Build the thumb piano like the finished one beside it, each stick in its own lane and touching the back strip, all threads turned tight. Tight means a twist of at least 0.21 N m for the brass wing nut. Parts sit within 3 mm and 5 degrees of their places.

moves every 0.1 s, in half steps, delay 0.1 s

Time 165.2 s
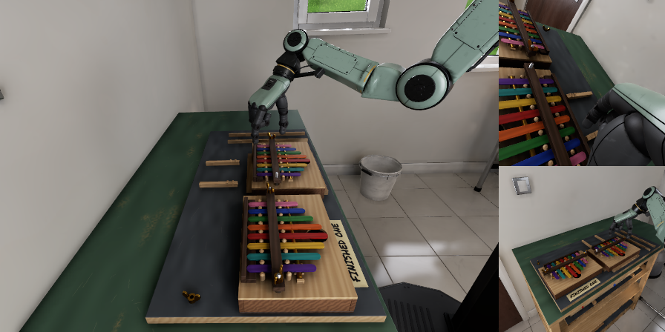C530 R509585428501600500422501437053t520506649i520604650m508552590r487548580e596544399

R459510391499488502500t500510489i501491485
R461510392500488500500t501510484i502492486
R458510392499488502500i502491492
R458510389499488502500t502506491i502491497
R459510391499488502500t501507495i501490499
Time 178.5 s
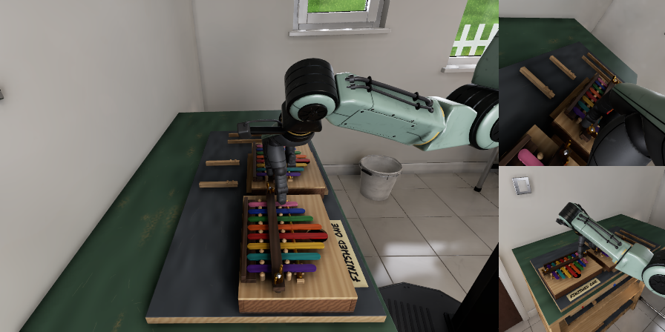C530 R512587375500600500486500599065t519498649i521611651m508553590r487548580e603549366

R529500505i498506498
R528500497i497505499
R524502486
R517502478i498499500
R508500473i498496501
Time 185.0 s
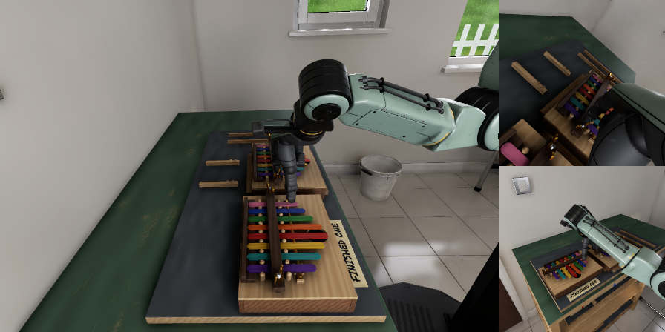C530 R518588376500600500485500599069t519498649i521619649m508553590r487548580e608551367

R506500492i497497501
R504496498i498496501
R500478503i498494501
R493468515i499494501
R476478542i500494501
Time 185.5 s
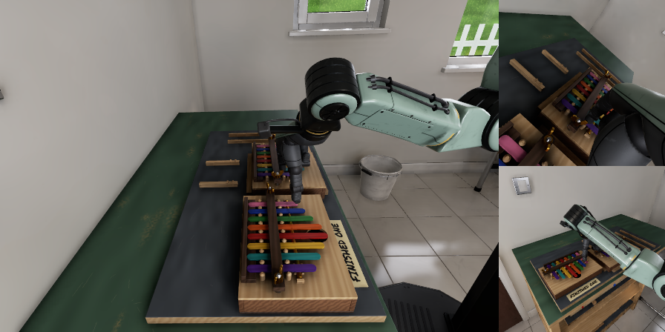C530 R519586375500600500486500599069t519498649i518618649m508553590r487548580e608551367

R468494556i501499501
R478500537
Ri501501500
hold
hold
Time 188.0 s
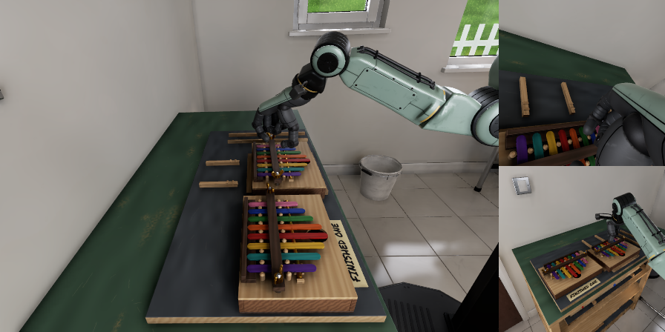C530 R514582412501600500424501565023t522525629i523582630m508553590r487548580e618552376

R499500553502460501500t500506500i501495500
R500500554500460500500t500506500
R500500554500460500500t500501500
R500500554500460500500t500504497i501491496m500500497r500500498
R499500556502460501500t500499500i500499500m499500500r500501500
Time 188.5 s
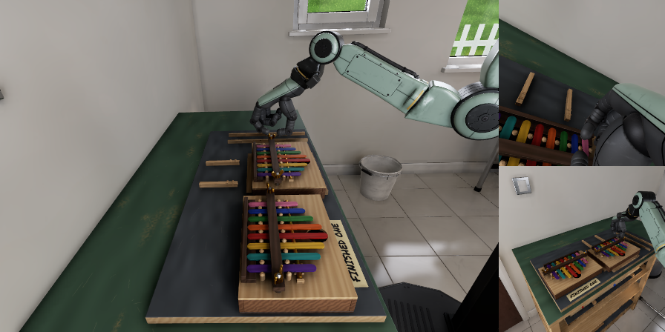C530 R513582428500600500404500527009t522535629i524574630m508553590r487548580e613551384

R499502553502460501500t500503501r500500501
R500504551500462500500t500502500i500500501m500500501r500500501
R499506546500466500500t501509496i501492496m500500496r500500497
R500508538500472500500t500501500i500501500m501500500r499500500
R502510527500480500500m500500502r500500501
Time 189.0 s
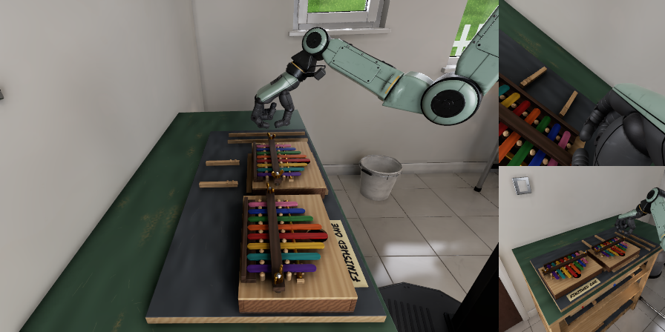C530 R513583441500600500400500494002t523540627i525569629m508553588r487549579e606548394

R500510516500488500500i499506503m500500502
R499506507m500500501
R499502502
hold
hold
hold
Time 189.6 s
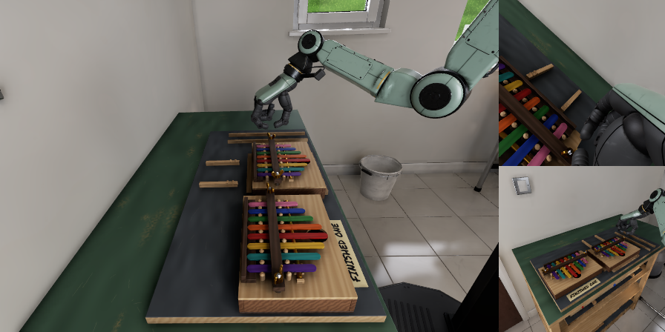C530 R513585445500600500401500484005t522539629i524574631m508553590r487549580e604546398

hold
R501500498
hold
hold
R500498500
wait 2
R500518500
R500536500
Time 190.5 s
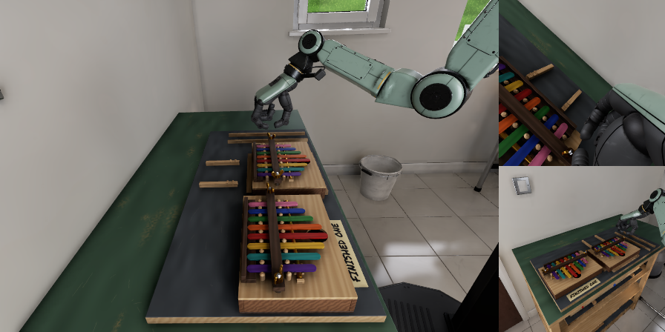C530 R513585445500600500401500484005t522539629i524574631m508553590r487549580e604546398

R500540500
R499530502500502500500
R500516500500520500500
R501506498500540500500
R504500498501550498500
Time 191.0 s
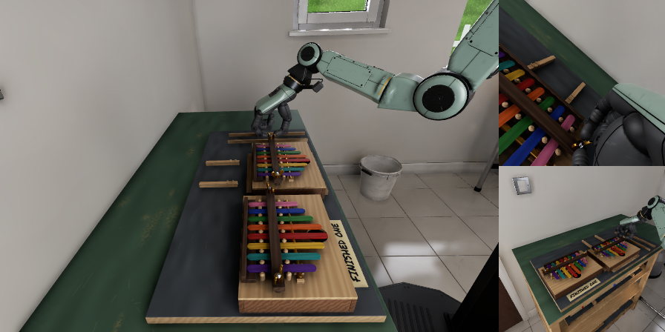C530 R513593445500600499400500490005t522539629i524574631m508553590r487549580e606547396

R503498500503556500500
R501500498502558501500
R501500498502556501500t500501500
R501500498500556500500
R501500498500558500500
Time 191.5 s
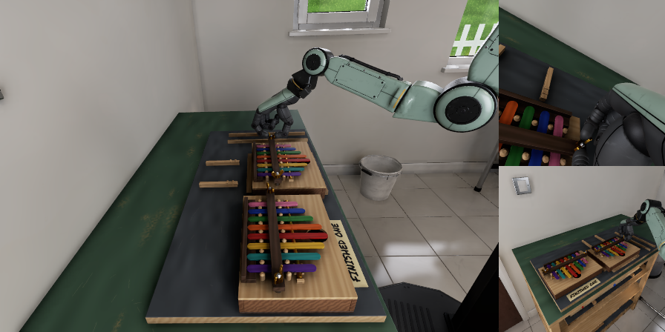C530 R514593445500600500409500541006t522538629i524574631m508553590r487549580e612550387

R501500498500558500500
R501500498500556500500
R501500498501556498500i500499499
R501500498501558498500
R500500497500558500500t501501500
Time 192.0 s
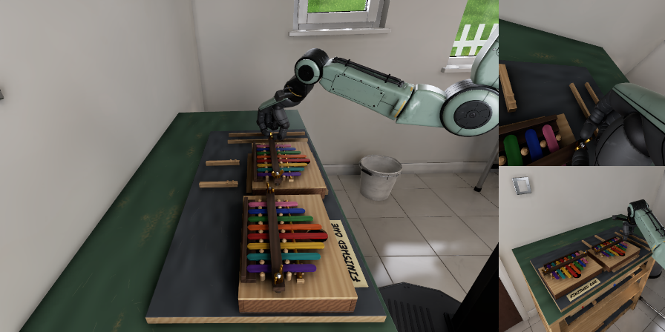C530 R514593444500600500444500583005t522539629i524574631m508553590r487549580e610551384

R498500499500558500500
R500500497500558500500
R500500497500556500500
R498500499498550499500
R498500499500544497500
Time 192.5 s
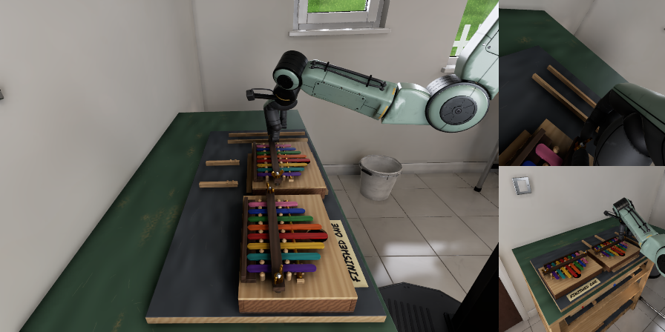C530 R514593444499600500501500600005t522539629i524574630m508553590r487549580e598547385

R498500499500542497500
R498500499500540500500
R498500499500538500500
R498500499498538499500
R500500500498536499500
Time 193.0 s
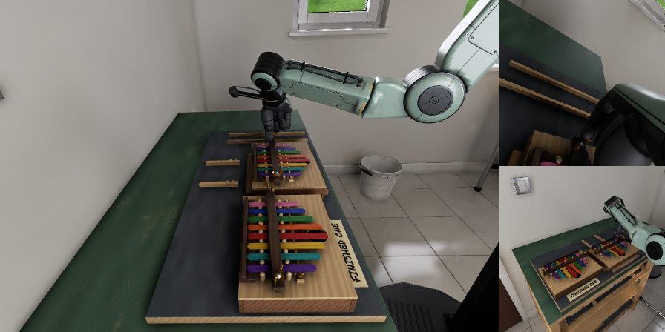C530 R514593443500600500539500592005t522539629i524574630m508553590r487549580e587542387

R500500500498530499500
R500498500500518500500i499499500
hold
Rt501501499
R500500500
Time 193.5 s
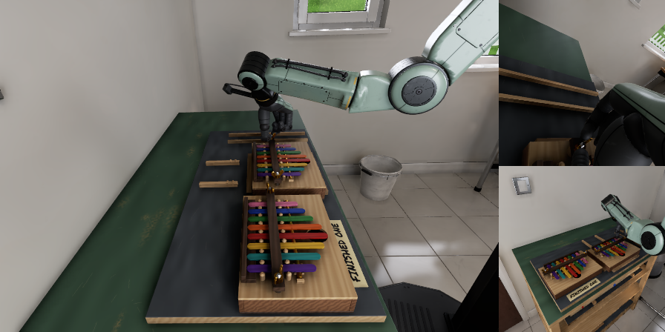C530 R514593443500600500555500583005t522539629i524574631m508553590r487549580e583540389

R500500500498496499500
R500500500498478499500
R502498501500456500500
R504494501502442501500
R504488501502434501500t499500500i500501500
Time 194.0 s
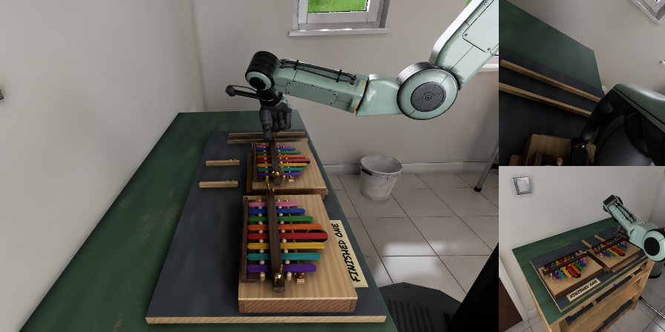C530 R514592444500600500529500596004t523540628i524573631m508553590r487549580e591544386

R502484501500432500500
R500480503500434500500
R500482503499434502500
R500486503499434502500
R500490503502434501500
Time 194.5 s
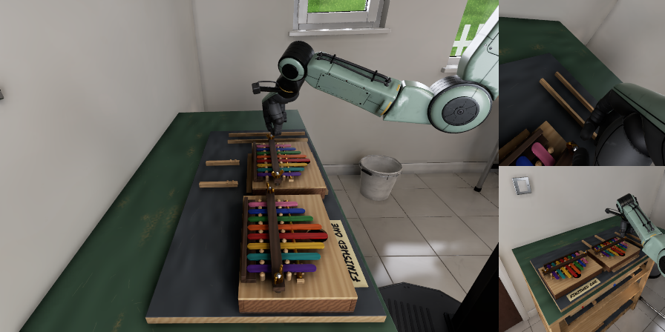C530 R514588444501600499471501596004t522540628i524574631m508553590r487549580e603549384

R500496500502434501500
R500500500499436502500
R499502502499440502500
R498500503500440500500
R499502502500438500500
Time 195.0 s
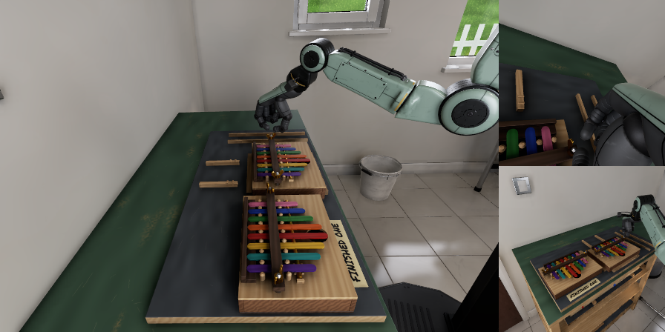C530 R514587445500600500421500562005t522540628i524574631m508553590r487549580e611551385

R499500502499438502500
R499500502497438500500
R499500502498436499500
R497502500500434500500
R497502500500432500500
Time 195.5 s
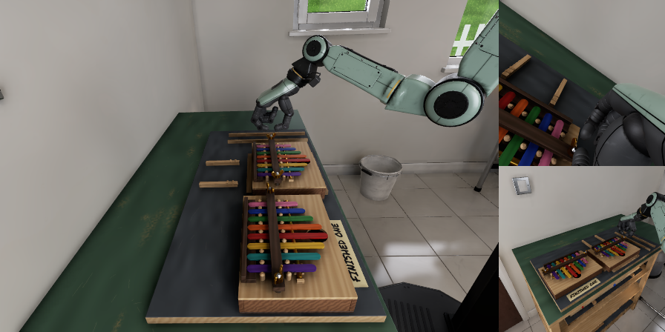C530 R513587445500600501400500499005t522540628i524574631m508553590r487549580e607548394

R497500500498432499500
R498500499498432499500
R500500500498432499500
R500500500498432499500
R498500499498432499500
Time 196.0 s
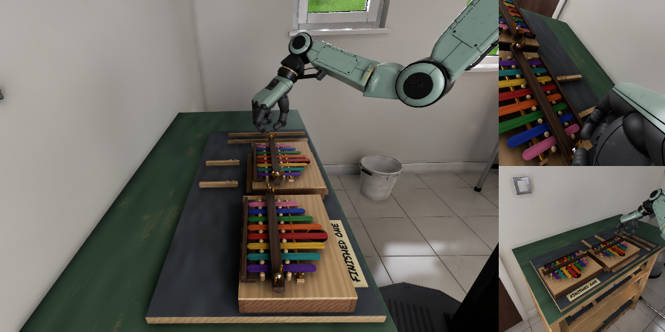C530 R513587445500600500418500443005t522540628i524574631m508553590r487549580e598542405

R497500498500434500500
R497498498501434498500
R498502499501440498500
R500508500498452499500
R501518498498470499500
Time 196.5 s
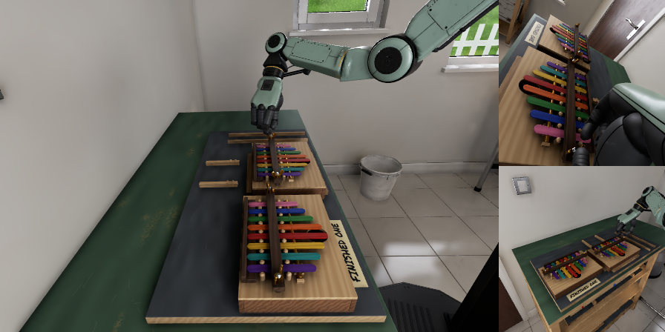C530 R513588444500600500468500405005t522540628i524574631m508553590r487549580e581529418

R501528498501488498500
R500526500501508498500
R500512500500530500500
R502502501500546500500
R502500501502554501500
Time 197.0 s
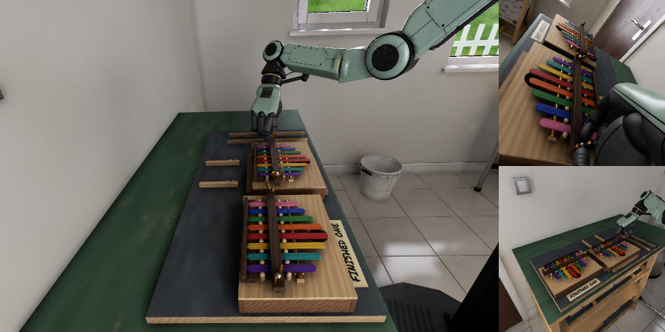C530 R513593444501600500460500409005t522540628i524574631m508553590r487549580e582529417

R502500501502558501500
R502502501500558500500t501500501
R502500501499558502500i500499500
R503500500500558503500
R503502500502558501500t501500500
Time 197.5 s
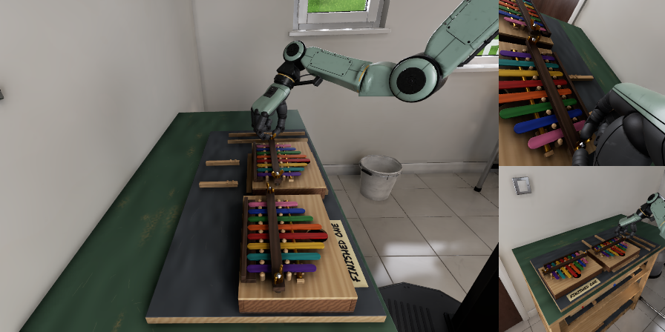C530 R513593445500600500418500443005t522539629i524574631m508553590r487549580e595540408

R503502500500558500500
R503500500500556500500
R503500500502556501500
R503500500502558501500
R503500500501558498500
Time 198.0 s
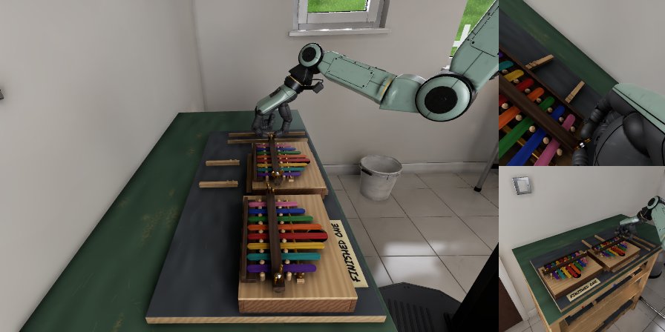C530 R513593445500600500400500501005t522539629i524574631m508553590r487549580e608548394

R501500498501558498500i500498499
R501500498502558501500
R501500498502558501500
R501500498501558498500
R501500498501556498500
